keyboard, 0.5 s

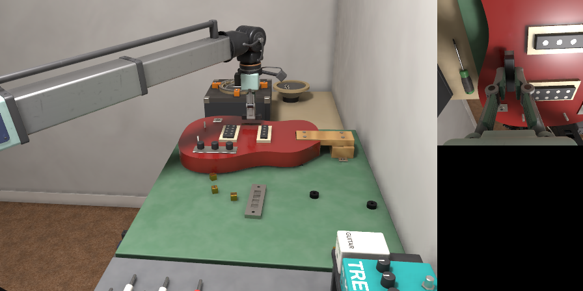R 79 438 1119, 1 100 0, -16 0 -99, 13. Base. Camera 526, -2 44 90, 100 5 0

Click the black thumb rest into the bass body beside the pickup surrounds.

> f4 x13
